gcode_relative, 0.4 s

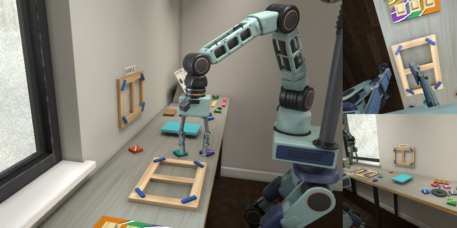R 355 402 988, 0 0 -100, 99 13 0, 60. Base. Camera 136 1241 1362, 32 -90 -28, -94 -34 1

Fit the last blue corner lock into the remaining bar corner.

M2
